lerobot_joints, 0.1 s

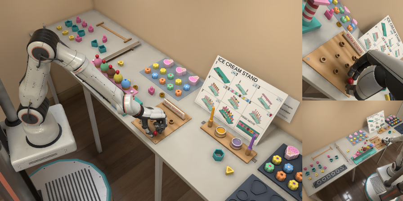R joints 25 15 128 93 15 -143, 573 -184 39, 8 -27 -96, 96 27 0, 24, tips 22 43 177, 33 90 178, 9 87 178, -14 57 94, -31 55 85. Torso joints 482. Base. Camera 152 -1036 1204, 30 64 -70, 90 -43 0
{"j1.pos": 24.8, "j2.pos": 15.5, "j3.pos": 128.0, "j4.pos": 93.5, "j5.pos": 15.1, "j6.pos": -142.8, "grip.pos": 18, "thumb_x.pos": 21.7, "thumb_y.pos": 43.3, "thumb_z.pos": 176.7, "index_x.pos": 33.3, "index_y.pos": 90.1, "index_z.pos": 177.8, "middle_x.pos": 8.6, "middle_y.pos": 87.5, "middle_z.pos": 177.8, "ring_x.pos": -14.1, "ring_y.pos": 56.9, "ring_z.pos": 93.8, "little_x.pos": -30.6, "little_y.pos": 55.5, "little_z.pos": 84.9, "t1.pos": 482.4, "forward.pos": 0.0, "left.pos": 0.0, "turn_left.pos": 0.0}

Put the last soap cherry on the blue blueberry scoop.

{"j1.pos": 24.8, "j2.pos": 15.5, "j3.pos": 128.1, "j4.pos": 93.5, "j5.pos": 15.1, "j6.pos": -142.8, "grip.pos": 12, "thumb_x.pos": 21.7, "thumb_y.pos": 48.1, "thumb_z.pos": 176.7, "index_x.pos": 33.3, "index_y.pos": 86.1, "index_z.pos": 177.8, "middle_x.pos": 8.6, "middle_y.pos": 82.5, "middle_z.pos": 177.8, "ring_x.pos": -14.2, "ring_y.pos": 57.6, "ring_z.pos": 93.4, "little_x.pos": -30.3, "little_y.pos": 55.5, "little_z.pos": 85.0, "t1.pos": 482.4, "forward.pos": 0.0, "left.pos": -0.1, "turn_left.pos": 0.0}
